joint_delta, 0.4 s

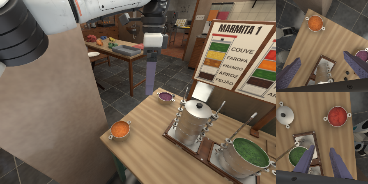R joints 80 107 -54 140 -68 104 5, 221 -384 237, 0 0 -100, -52 85 0, 46. L joints 119 -7 -102 47 -58 100 -41, 506 -43 338, 0 0 -100, 100 -8 0, 128. Torso joints 367. Base. Head 0 37. Camera 157 0 549, 80 0 -61, 0 -100 0

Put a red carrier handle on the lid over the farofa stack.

R501503500501500498498500 L500499500501500499502500 B498500612
